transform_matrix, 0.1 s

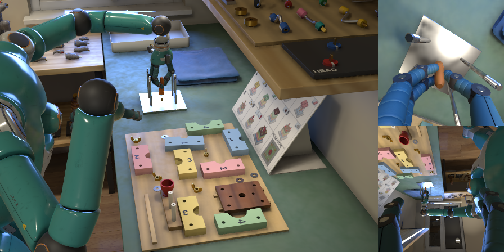R 302 -243 332, 8 76 -64, -100 10 -1, 126, tips 0 -75 146, 12 74 147, -12 74 147. L 565 403 90, 0 7 -100, 92 38 3, 6, tips 0 11 145, 12 -12 147, -12 -11 146. Base. Camera 255 -1190 877, 22 83 -52, 97 -25 0
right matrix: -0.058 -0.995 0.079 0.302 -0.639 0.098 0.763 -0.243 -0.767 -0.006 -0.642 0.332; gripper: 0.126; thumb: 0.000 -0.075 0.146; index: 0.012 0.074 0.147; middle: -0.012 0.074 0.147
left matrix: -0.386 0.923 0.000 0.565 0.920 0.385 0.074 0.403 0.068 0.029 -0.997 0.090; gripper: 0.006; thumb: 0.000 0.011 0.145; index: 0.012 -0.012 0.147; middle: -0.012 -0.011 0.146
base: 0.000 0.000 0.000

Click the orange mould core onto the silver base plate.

left matrix: -0.387 0.922 0.002 0.565 0.920 0.385 0.075 0.403 0.068 0.031 -0.997 0.082; gripper: 0.000; thumb: 0.000 0.000 0.140; index: 0.012 0.000 0.142; middle: -0.012 -0.002 0.142
